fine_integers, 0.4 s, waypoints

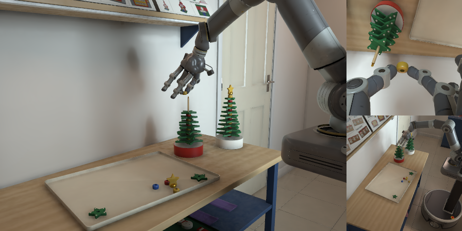R 715 73 337, 46 8 -89, -18 98 0, 18, tips 0 -26 176, 30 101 174, 0 15 178, -30 101 173. Base. Camera -318 916 482, 78 -59 -20, -60 -80 -1
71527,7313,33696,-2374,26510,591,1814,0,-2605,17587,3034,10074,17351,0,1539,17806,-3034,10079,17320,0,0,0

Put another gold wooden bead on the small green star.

76425,1323,34350,-1848,26438,392,260,0,-2158,17463,3034,10194,17298,0,902,17581,-3034,10157,17273,-24,2,0
